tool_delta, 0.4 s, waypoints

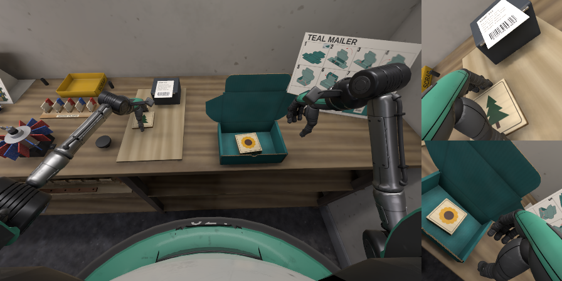R 260 389 321, 3 99 -14, -20 14 97, 46, tips 15 16 124, 21 77 125, 4 78 125, -13 78 121, -28 80 109. L -293 553 496, 0 100 1, 9 1 -100, 96, tips 15 10 123, 21 -100 126, 4 -105 125, -12 -105 122, -28 -103 103. Base. Head -1 55. Camera 1437, 0 82 57, 100 0 0

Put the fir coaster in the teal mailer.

R500501500500500500501t500500500i500500500m500500500r500500500 L500500502499500499478t500484500i500507499m500513500r500511500l500509504 B500500500
